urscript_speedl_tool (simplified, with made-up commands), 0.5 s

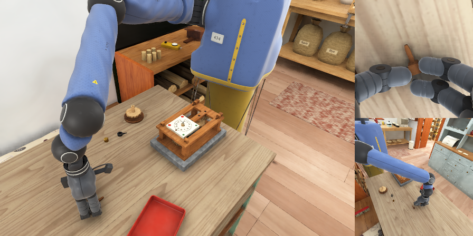R -242 680 364, 0 100 -1, 37 -1 -93, 3, tips 0 -15 159, 15 15 161, -15 6 158. Base. Camera 687, 2 65 76, 100 -4 0

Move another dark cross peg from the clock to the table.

speedl(in_tool([0.001, 0.000, 0.002, 0.00, 0.00, 0.00]), a=5)
rq_move(243)
set_thumb([0.000, -0.016, 0.007])
set_index([0.000, 0.021, 0.007])
set_middle([0.000, 0.006, 0.000])
set_base([0.000, 0.000, 0.000])
